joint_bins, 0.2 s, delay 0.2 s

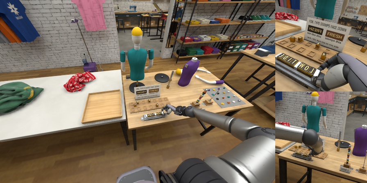R joints 139 89 4 99 -21 -18 -36, 439 -311 41, 5 61 -79, 100 -8 0, 7, tips 13 26 104, 13 53 105, 6 38 53, -8 36 47. Torso joints 787. Camera 129 -24 661, 67 -19 -72, -27 -96 0

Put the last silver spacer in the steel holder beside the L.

127 128 129 128 127 128 129 0 128 128 128 128 128 128 128 128 128 128 128 128 128
